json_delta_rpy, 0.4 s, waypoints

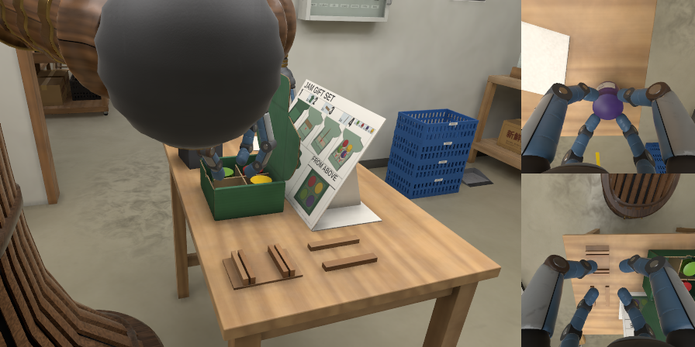R 424 -243 219, 0 0 -100, 72 70 0, 58, tips 0 -39 179, 40 0 179, 0 39 179, -39 0 179. L 820 537 70, 0 0 -100, -69 72 0, 50, tips 0 35 177, 35 0 177, 0 -35 177, -34 0 177. Base. Camera 255 -880 505, 31 85 -42, 95 -32 4

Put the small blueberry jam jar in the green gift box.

{"right": {"position": {"x": 0.1, "y": 0.0, "z": -0.1}, "thumb": {"thumb_x": 0.0, "thumb_y": -0.2, "thumb_z": -0.4}, "index": {"index_x": 0.4, "index_y": -0.1, "index_z": 0.0}, "middle": {"middle_x": 0.0, "middle_y": -0.5, "middle_z": -0.8}, "ring": {"ring_x": -0.1, "ring_y": 0.0, "ring_z": 0.0}}, "left": {"position": {"x": -10.8, "y": -10.3, "z": 30.3}, "grip": 0.18, "thumb": {"thumb_x": 0.0, "thumb_y": -6.4, "thumb_z": -2.7}, "index": {"index_x": -10.5, "index_y": -0.1, "index_z": -3.9}, "middle": {"middle_x": 0.0, "middle_y": 10.4, "middle_z": -3.9}, "ring": {"ring_x": 9.4, "ring_y": 0.0, "ring_z": -3.6}}}
